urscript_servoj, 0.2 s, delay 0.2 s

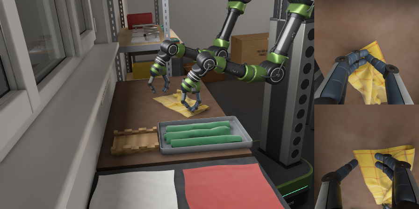R joints -8 22 91 -8 -73 -169, 654 -155 850, 0 0 -100, -100 6 0, 39, tips 0 -29 145, 12 27 147, -12 27 147. L joints -9 15 97 10 -74 165, 609 119 832, 0 0 -100, 91 -42 0, 0, tips 0 5 145, 12 -5 146, -12 -6 145. Torso joints 568. Base. Camera 1187 1172 1370, -33 -86 -39, -92 39 -7
servoj([-0.1392, 0.3823, 1.5885, -0.1315, -1.2796, -2.9539]) # right
rq_move(176) # right
set_thumb([0.000, -0.029, 0.145]) # right
set_index([0.012, 0.027, 0.147]) # right
set_middle([-0.012, 0.027, 0.147]) # right
servoj([-0.1568, 0.2701, 1.6991, 0.1779, -1.2903, 2.8791]) # left
rq_move(255) # left
set_thumb([0.000, 0.005, 0.145]) # left
set_index([0.012, -0.005, 0.146]) # left
set_middle([-0.012, -0.006, 0.145]) # left
set_torso([0.568])
set_base([0.000, 0.000, 0.0000])

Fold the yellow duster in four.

servoj([-0.1933, 0.3246, 1.7499, -0.1841, -1.3944, -2.8911]) # right
rq_move(177) # right
set_thumb([0.000, -0.028, 0.145]) # right
set_thumb([0.000, -0.023, 0.126]) # left
set_index([0.012, 0.019, 0.133]) # left
set_middle([-0.012, 0.014, 0.135]) # left
set_base([0.000, 0.000, 0.0005])
